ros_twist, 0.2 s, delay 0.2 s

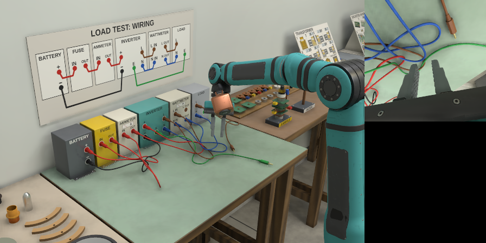R 584 -266 75, -11 39 -91, -95 -30 -1, 24. Camera 106 1005 742, 40 -82 -42, -90 -44 0

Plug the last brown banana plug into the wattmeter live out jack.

twist: {linear: {x: -0.013, y: -0.012, z: -0.007}, angular: {x: 0.01, y: 0.00, z: 0.05}}
gripper: {position: 0.024}
